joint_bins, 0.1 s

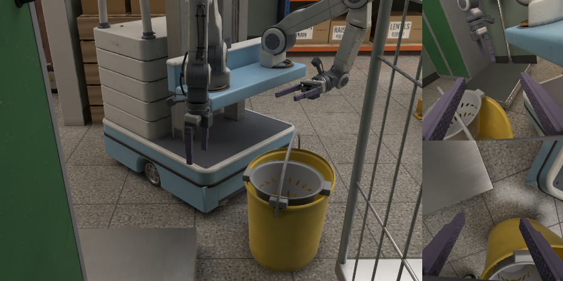R joints 52 22 143 -7 19 -64, 430 -390 370, -6 2 -100, -32 95 4, 80. L joints 10 51 143 70 80 -22, 472 -8 458, -20 -98 -9, -97 21 -16, 80. Torso joints 192. Camera 1209 -1100 925, -64 63 -44, 71 71 -1

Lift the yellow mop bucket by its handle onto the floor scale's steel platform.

114 123 131 122 130 135 255 127 124 124 118 126 129 255 128
